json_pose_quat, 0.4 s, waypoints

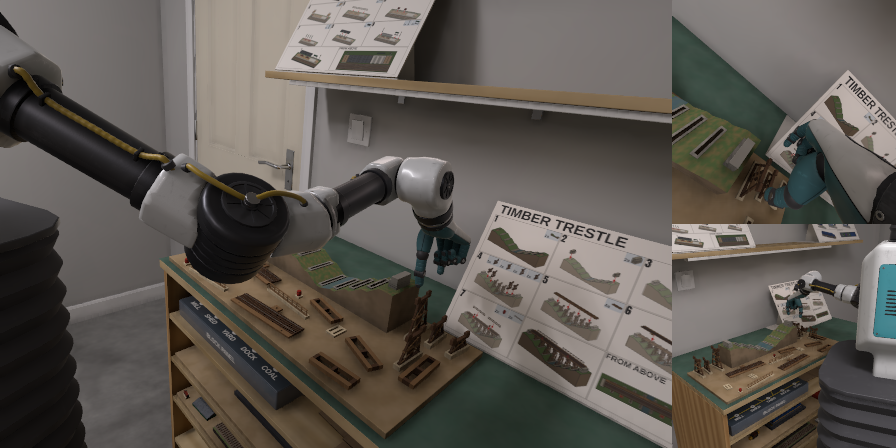R 468 -658 143, 0 -1 -100, 93 -36 0, 45, tips 15 6 124, 15 88 126, 7 44 74, -10 40 66, -22 39 59. Base. Camera -255 -702 462, 90 30 -32, 35 -93 9
{"arm": {"position": [0.468, -0.658, 0.143], "rotation": [0.005, 0.825, 0.565, -0.003], "gripper": 0.045, "thumb": [0.015, 0.006, 0.124], "index": [0.015, 0.088, 0.126], "middle": [0.007, 0.044, 0.074], "ring": [-0.010, 0.040, 0.066], "little": [-0.022, 0.039, 0.059]}, "base": [0.000, 0.000, 0.000]}

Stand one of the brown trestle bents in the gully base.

{"arm": {"position": [0.461, -0.655, 0.127], "rotation": [0.001, 0.822, 0.569, -0.002], "little": [-0.021, 0.039, 0.059]}}
